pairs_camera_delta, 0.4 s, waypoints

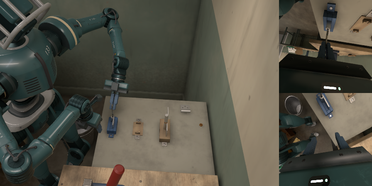R -202 146 1276, 9 51 86, 91 30 -28, 62. L -125 66 1397, -19 98 -1, 97 18 -14, 5. Base. Camera 1170, 2 -70 -72

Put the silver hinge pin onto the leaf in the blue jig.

L: position x=-1 y=+12 z=+13 rotation rx=+0.0 ry=-0.3 rz=-0.3 grip=-4 | base forward=+0 left=+0 turn_left=+0.0
